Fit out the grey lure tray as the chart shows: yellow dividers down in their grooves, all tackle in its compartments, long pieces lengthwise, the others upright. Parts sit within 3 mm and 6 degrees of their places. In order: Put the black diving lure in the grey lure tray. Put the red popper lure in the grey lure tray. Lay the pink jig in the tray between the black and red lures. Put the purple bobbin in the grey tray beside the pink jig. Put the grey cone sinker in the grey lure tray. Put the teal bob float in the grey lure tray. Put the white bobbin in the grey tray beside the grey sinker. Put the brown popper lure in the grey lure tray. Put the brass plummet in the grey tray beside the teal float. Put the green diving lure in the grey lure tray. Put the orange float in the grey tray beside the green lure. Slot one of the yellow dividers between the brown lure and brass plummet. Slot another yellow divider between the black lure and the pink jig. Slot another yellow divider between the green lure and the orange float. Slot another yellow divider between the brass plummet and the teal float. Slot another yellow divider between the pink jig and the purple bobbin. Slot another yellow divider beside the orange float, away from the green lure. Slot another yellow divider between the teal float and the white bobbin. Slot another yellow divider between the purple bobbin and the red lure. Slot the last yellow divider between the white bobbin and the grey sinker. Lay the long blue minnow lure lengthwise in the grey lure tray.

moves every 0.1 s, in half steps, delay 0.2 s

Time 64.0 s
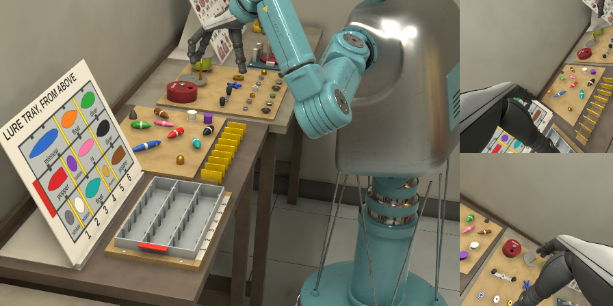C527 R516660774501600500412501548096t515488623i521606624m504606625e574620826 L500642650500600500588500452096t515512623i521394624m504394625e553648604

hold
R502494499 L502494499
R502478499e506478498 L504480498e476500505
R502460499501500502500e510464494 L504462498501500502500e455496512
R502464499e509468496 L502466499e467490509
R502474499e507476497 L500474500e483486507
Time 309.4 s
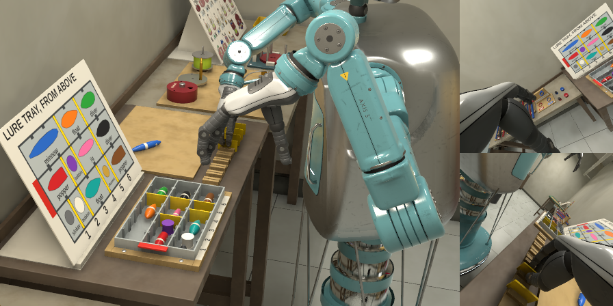C527 R508712698498600492477492403009t515535624i521559625m504559625e563631758 L513624504500600500600500500096t515512623i521394624m504394625e571637488

Rt500504500i500495500m500495500
Ri500495500m500495500
Rt500501499i500499499m500499499
Rt500506497i499497498m500499498
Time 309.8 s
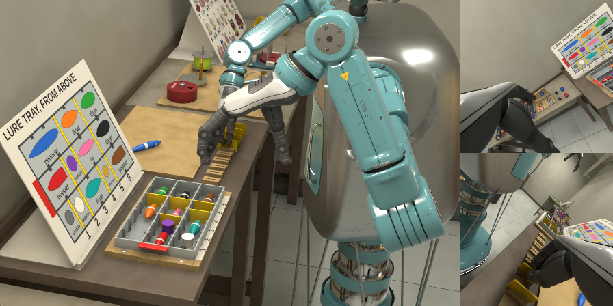C527 R508712698498600492477492403000t516539625i521554626m504554626e563631758 L513624504500600500600500500096t515512623i521394624m504394625e571637488

Rt501511496i499495498m500498498
Rt501511496i499495498m500497498
Ri500494498
Ri500494497m500496498
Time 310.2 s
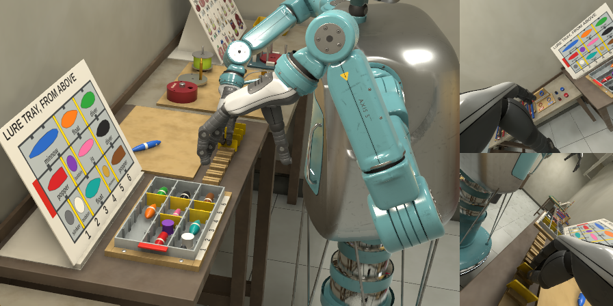C527 R508712698498600492477492403000t515540624i521553625m504554625e563631758 L513624504500600500600500500096t515512623i521394624m504394625e571637488

hold
hold
R500490500
R500478500
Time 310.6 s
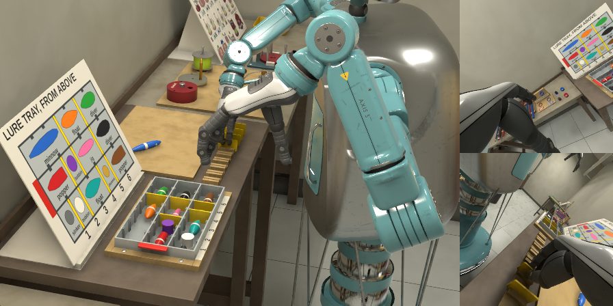C527 R508712698498600492477492403000t515540623i521553625m504554625e563631758 L513624504500600500600500500096t515512623i521394624m504394625e571637488

R500468500
R497460493
R484454467
R473452440
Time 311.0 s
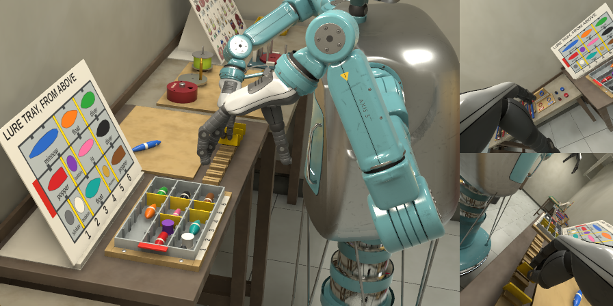C527 R508707698498600492477492403000t515540623i521553625m504553625e565630759 L513624504500600500600500500096t515512623i521394624m504394625e571637488

R461466415
R455484402
R453496396498498501500e381490469
R452498394
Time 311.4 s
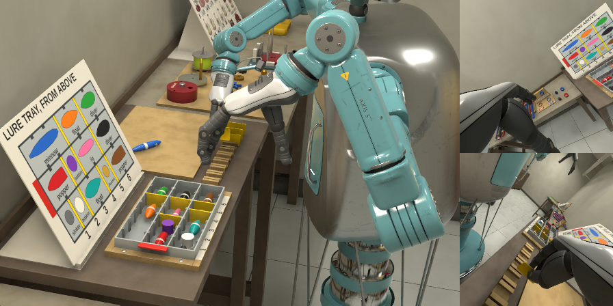C527 R501699684498600493477492403000t515540623i521553625m504553625e557630758 L513624504500600500600500500096t515512623i521394624m504394625e571637488

R452498394
R454500393
R453500396
R453500396e406494419
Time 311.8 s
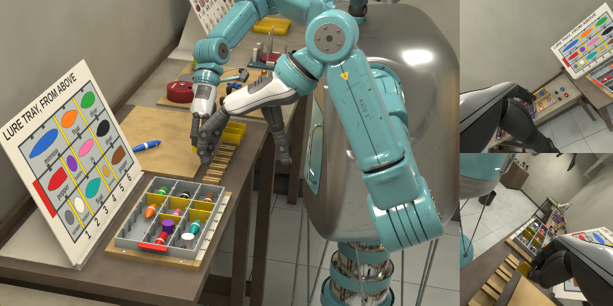C527 R491699662498600492478492403000t516540623i521553625m504553625e532628749 L513624504500600500600500500096t515512623i521394624m504394625e571637488

R452500394e414496412
R450502395e423500408
R451502397e435506405
R451500397e445508404
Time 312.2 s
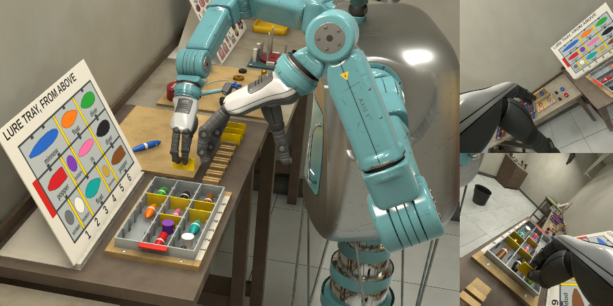C527 R482698642499600492478492403000t516540623i521553625m504553625e511627732 L513624504500600500600500500096t515512623i521394624m504394625e571637488

R451502397498500501500e453512401
R452506399
R458512413
R468518433
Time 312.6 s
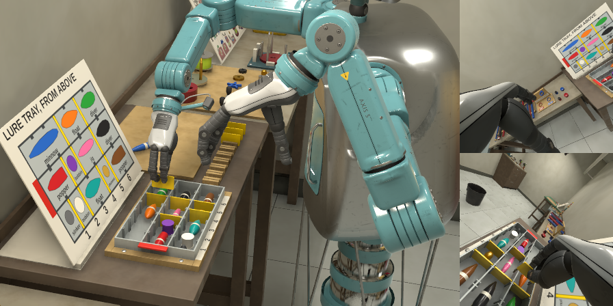C527 R471699617499600492479492403000t516540623i521553625m504553625e499628711 L513624504500600500600500500096t515512623i521394624m504394625e571637488

R480522463
R490522487
R496514500
hold
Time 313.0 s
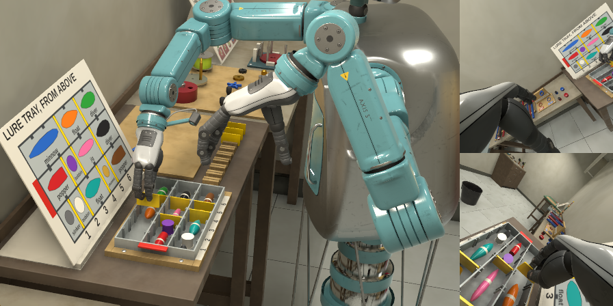C527 R465702605499600492478492403000t516540623i521553625m504553625e495634696 L513624504500600500600500500096t515512623i521394624m504394625e571637488

hold
hold
R500500500
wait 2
R499504498501496502500
R497506499502496504500
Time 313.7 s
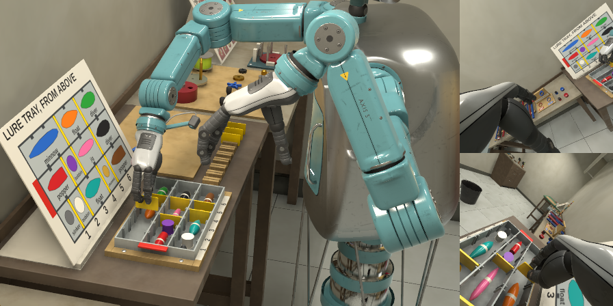C527 R465704605498600492478491403000t516540623i521553625m504553625e495635696 L513624504500600500600500500096t515512623i521394624m504394625e571637488

R497506499502498504500
R498506501
R500508500
R500512500
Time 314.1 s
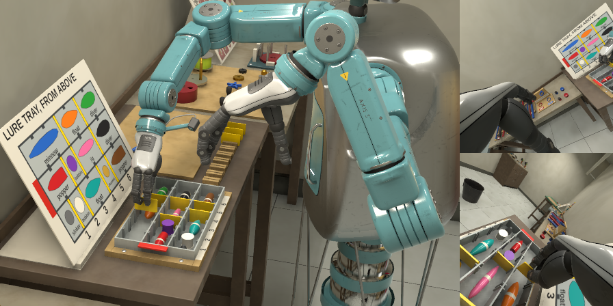C527 R465705605496600492481492402000t516540623i521553625m504553625e495635695 L513624504500600500600500500096t515512623i521394624m504394625e571637488

R500508500
hold
hold
R500512500
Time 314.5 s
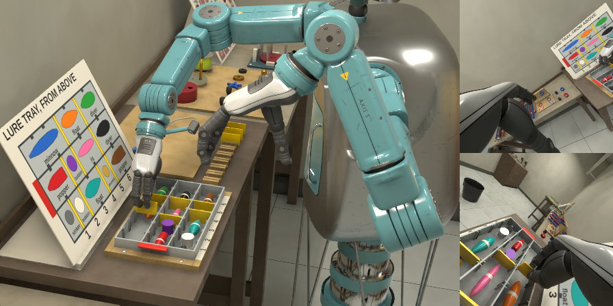C527 R465706605496600492480492402000t516540623i521553625m504553625e495636695 L513624504500600500600500500096t515512623i521394624m504394625e571637488

R500524500
R500526500
R500520500e500506494
R500512500
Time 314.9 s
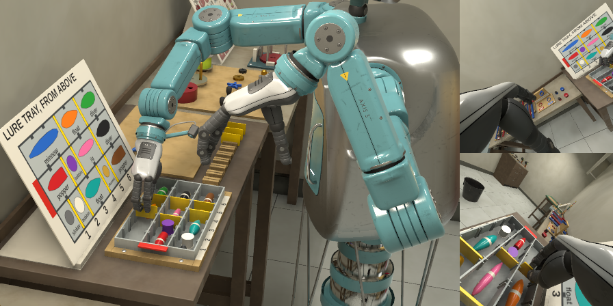C527 R465710605496600492480492402000t516540623i521553625m504553625e495638695 L513624504500600500600500500096t515512623i521394624m504394625e571637488

R500504500
hold
hold
Rt500504499i500497499m500498499
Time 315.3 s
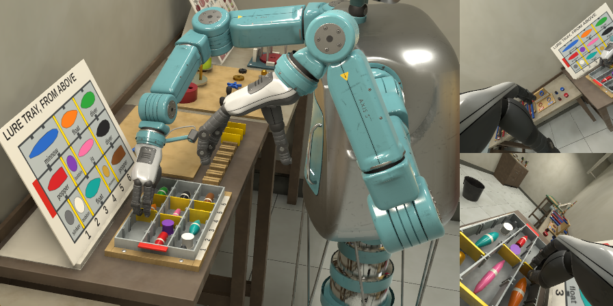C527 R465712605496600492480492402000t516540623i521553625m504553625e495639694 L513624504500600500600500500096t515512623i521394624m504394625e571637488

Rt499500500i500499500m500499500
Rt500499500i500501500m500501500
Rt500499500i500502500m500502500
Rt500498500i500503500m500503500
Rt500497500i500503500m500503500
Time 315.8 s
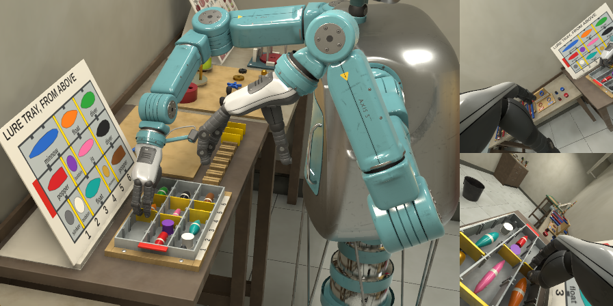C527 R465712605496600492480492402000t515539624i521554625m504554625e495639694 L513624504500600500600500500096t515512623i521394624m504394625e571637488

Ri500503500m500504500
Rt500497500i500503500m500504500
hold
Rt500498500i500502500
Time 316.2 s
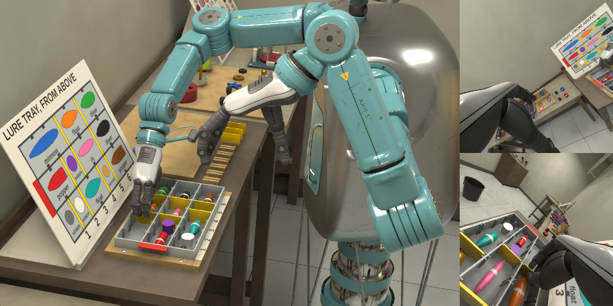C527 R465712605496600492480492402005t515537624i521557625m504557625e495639694 L513624504500600500600500500096t515512623i521394624m504394625e571637488

R500494500
R500480500
R503478507
R508488520
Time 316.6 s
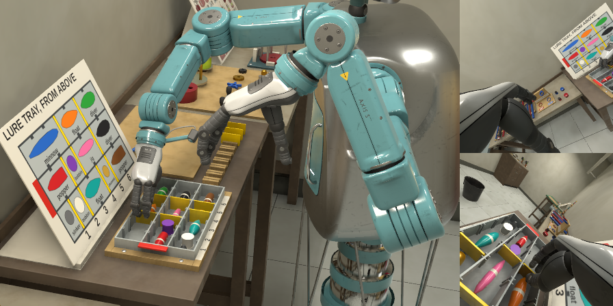C527 R465711605496600492480492402011t515534624i521560625m504560625e495639694 L513624504500600500600500500096t515512623i521394624m504394625e571637488

R512502523
R505510513
R502510504
hold
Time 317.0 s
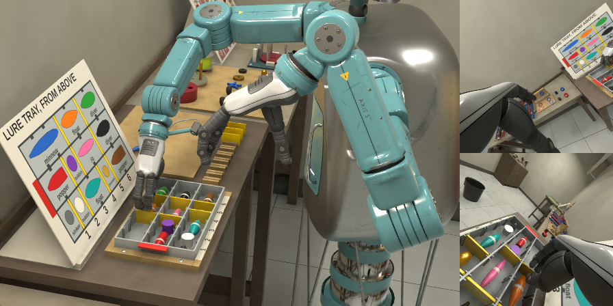C527 R466709608496600492480492402011t515534624i521560625m504561625e495637698 L513624504500600500600500500096t515512623i521394624m504394625e571637488

Rt500499501i500501501
R500504500
hold
hold
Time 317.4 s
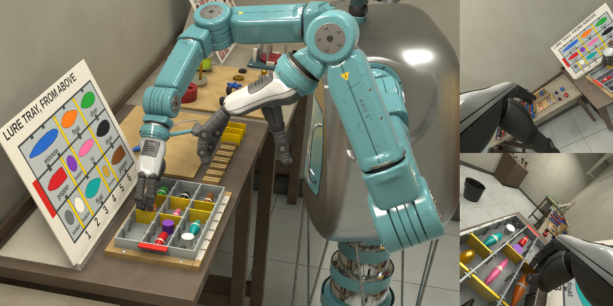C527 R466709609496600492480491402012t515533624i521560625m504561625e496637698 L513624504500600500600500500096t515512623i521394624m504394625e571637488

R502492506t500499500i499503501m500501501
R507480517i499504501
R518474544i500502500m500501500e508472546
R532480573e519470572
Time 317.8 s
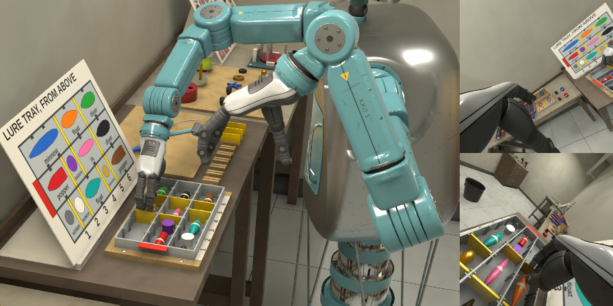C527 R467709609496600492480492402013t515533625i521561626m504561625e496637699 L513624504500600500600500500096t515512623i521394624m504394625e571637488

R541488594i501499500e531476591
R544496601i500499500e542486597
R545500605e553492597
R546500607501500497500e559492592
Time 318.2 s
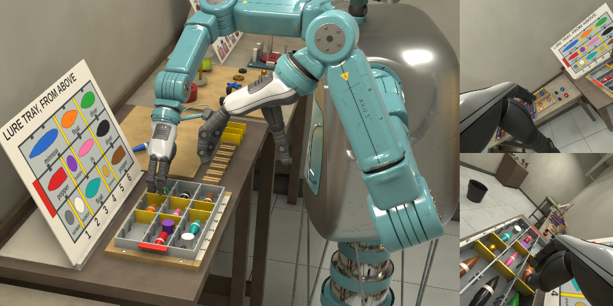C527 R472705623496600492480491402015t515532625i521562626m504562625e500631713 L513624504500600500600500500096t515512623i521394624m504394625e571637488

R548500606
R548502606
R546502607
R546502607501500497500
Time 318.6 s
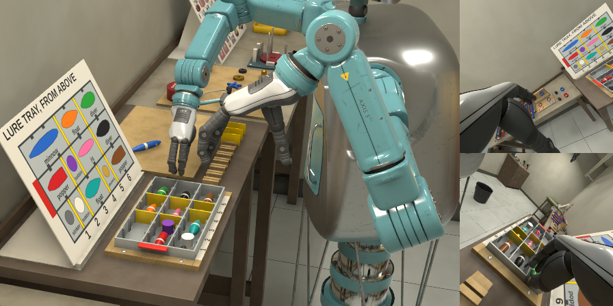C527 R482704645496600492480492402015t515532625i521562626m504562625e512630733 L513624504500600500600500500096t515512623i521394624m504394625e571637488

R546500607
R546500607
R546502607
R546502607501500497500
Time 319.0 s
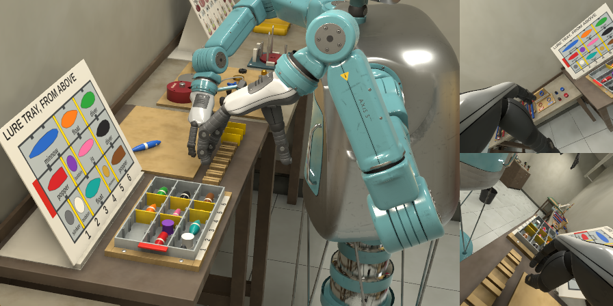C527 R492704667497600492480492402015t515532625i521562626m504562625e533631750 L513624504500600500600500500096t515512623i521394624m504394625e571637488

R544502607
R543502605
R540502592
R532500573
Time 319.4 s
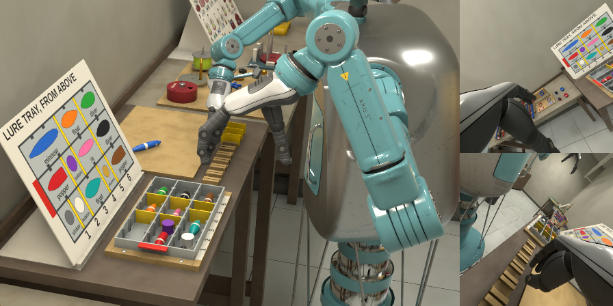C527 R502704690497600492479492403015t515532625i521562626m504562625e557631758 L513624504500600500600500500096t515512623i521394624m504394625e571637488

R520502550501500497500
R513502531
R504500516
hold
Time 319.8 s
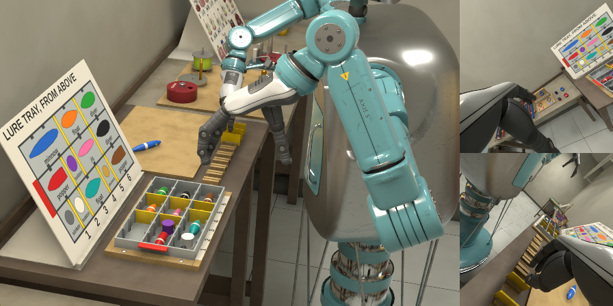C527 R508704704497600492479491403015t515532625i521562626m504562625e571630759 L513624504500600500600500500096t515512623i521394624m504394625e571637488

R500500500
hold
hold
R499516498
R498534496498502501500t500501500i500498500
